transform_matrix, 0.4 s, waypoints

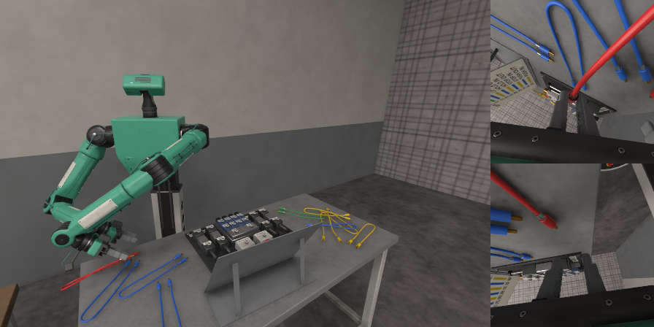R 375 -30 76, -37 69 -62, -88 -47 0, 28. L 538 2 107, -16 78 -60, -84 -43 -33, 13. Base. Camera 1312 412 706, -96 7 -29, 7 100 1
right matrix: 0.290 -0.883 -0.370 0.375 -0.552 -0.470 0.689 -0.030 -0.782 0.005 -0.624 0.076; gripper: 0.028
left matrix: 0.520 -0.838 -0.165 0.538 -0.452 -0.434 0.779 0.002 -0.725 -0.331 -0.605 0.107; gripper: 0.013
base: 0.000 0.000 0.000

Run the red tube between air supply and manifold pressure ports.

right matrix: 0.305 -0.875 -0.376 0.376 -0.549 -0.485 0.681 -0.031 -0.778 -0.001 -0.628 0.074
left matrix: 0.557 -0.805 -0.203 0.538 -0.443 -0.495 0.748 0.007 -0.702 -0.327 -0.632 0.107; gripper: 0.000
